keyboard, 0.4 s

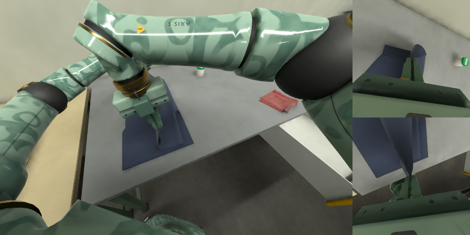R -55 263 209, 23 97 -1, 93 -21 28, 5. L -164 306 585, 2 78 62, 91 -27 31, 4. Base. Head 14 49. Camera 1277, 0 75 66, 100 0 0

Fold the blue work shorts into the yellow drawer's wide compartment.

R> d22 r40 w8 k1 j2 x5 L> d14 r17 w4 k2 q2 j2 z2
